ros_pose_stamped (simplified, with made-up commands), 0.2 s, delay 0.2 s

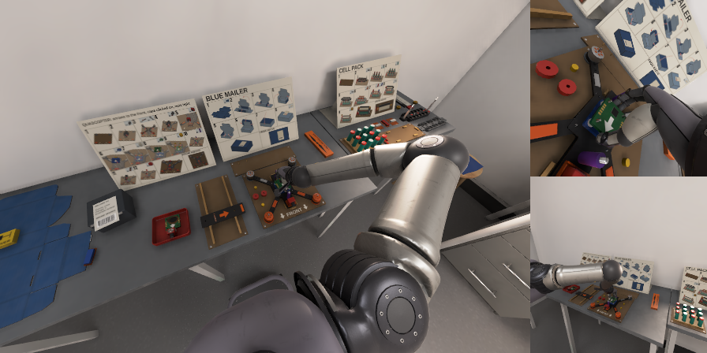R 464 -246 42, 3 -1 -100, 100 -3 3, 53, tips 12 3 104, 20 68 105, 5 68 105, -8 36 47. Base. Head -22 55. Camera 117 -29 665, 53 -21 -82, -38 -93 0
pose: {position: {x: 0.4636, y: -0.2458, z: 0.0416}, orientation: {x: 0.716, y: 0.698, z: 0.007, w: 0.011}}
gripper: {position: 0.0530}
thumb: {thumb_x: 0.0122, thumb_y: 0.0026, thumb_z: 0.1041}
index: {index_x: 0.0199, index_y: 0.0679, index_z: 0.1053}
middle: {middle_x: 0.0051, middle_y: 0.0684, middle_z: 0.1054}
ring: {ring_x: -0.0084, ring_y: 0.0358, ring_z: 0.0469}
base: {forward: 0.0000, left: 0.0000, turn_left: 0.000}
head: {pan: -0.385, tilt: 0.961}

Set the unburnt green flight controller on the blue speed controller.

pose: {position: {x: 0.4600, y: -0.2461, z: 0.0503}, orientation: {x: 0.716, y: 0.698, z: 0.007, w: 0.011}}
gripper: {position: 0.0572}
thumb: {thumb_x: 0.0121, thumb_y: 0.0009, thumb_z: 0.1041}
index: {index_x: 0.0199, index_y: 0.0709, index_z: 0.1053}
middle: {middle_x: 0.0051, middle_y: 0.0715, middle_z: 0.1054}
